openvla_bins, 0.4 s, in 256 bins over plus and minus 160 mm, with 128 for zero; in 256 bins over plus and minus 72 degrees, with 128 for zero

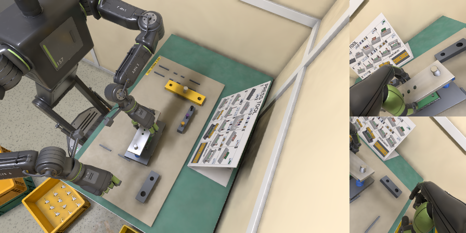R -243 227 757, -7 47 88, 96 26 -6, 26, tips 16 19 107, 17 75 108, 6 44 74, -10 40 66, -21 39 59. L -128 57 914, -7 46 88, -93 -35 11, 50, tips 16 -16 124, 24 -80 125, 7 -80 125, -10 -43 56, -22 -42 51. Base. Camera 972, 7 -46 -88

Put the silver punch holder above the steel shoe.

128 128 128 128 128 128 69 128 128 128 128 128 128 128 128 128 128 128 128 128 128 128 127 131 134 128 128 128 92 128 128 128 128 128 128 128 128 128 128 128 128 128 128 128 128 128 128
